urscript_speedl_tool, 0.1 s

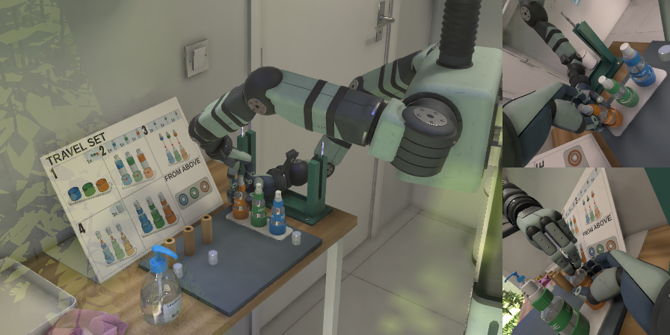R -27 884 1474, -31 3 -95, -95 0 31, 24, tips 10 21 104, 19 57 105, 2 57 105, -8 36 47. L -30 849 1472, -1 100 -1, -72 -1 -69, 16, tips 13 -26 104, 20 -55 105, 5 -53 105, -8 -36 47. Base. Camera 953, 0 48 88, 100 0 0

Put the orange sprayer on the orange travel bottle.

speedl(in_tool([0.000, 0.000, 0.000, 0.00, 0.00, 0.00]), a=5) # right
rq_move(225) # right
set_thumb([0.000, 0.000, 0.000]) # right
set_index([0.000, 0.000, 0.000]) # right
set_middle([0.000, 0.000, 0.000]) # right
set_ring([0.000, 0.000, 0.000]) # right
speedl(in_tool([-0.003, 0.004, -0.003, 0.01, 0.01, 1.54]), a=5) # left
rq_move(253) # left
set_thumb([-0.007, 0.050, 0.016]) # left
set_index([0.007, -0.040, 0.010]) # left
set_middle([-0.001, -0.012, 0.008]) # left
set_ring([0.000, 0.000, 0.000]) # left
set_base([0.000, 0.000, 0.00])
